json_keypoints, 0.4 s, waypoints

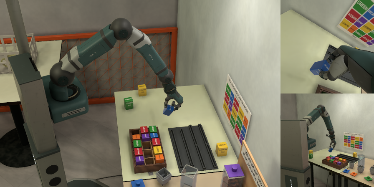R 588 -103 142, -25 28 -93, 79 -49 -36, 22, tips 15 21 124, 15 72 125, 6 44 66. Base. Camera -216 -1348 1356, 36 71 -60, 89 -46 -2
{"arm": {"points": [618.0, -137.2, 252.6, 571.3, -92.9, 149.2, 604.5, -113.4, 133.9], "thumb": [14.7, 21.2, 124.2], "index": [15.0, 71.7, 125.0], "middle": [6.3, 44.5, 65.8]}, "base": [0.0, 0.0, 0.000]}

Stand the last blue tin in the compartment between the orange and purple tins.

{"arm": {"points": [565.9, -228.5, 243.7, 541.3, -154.1, 151.9, 550.0, -174.3, 137.0], "thumb": [15.4, 25.9, 123.6], "index": [16.1, 67.5, 124.6], "middle": [6.3, 44.5, 65.7]}}
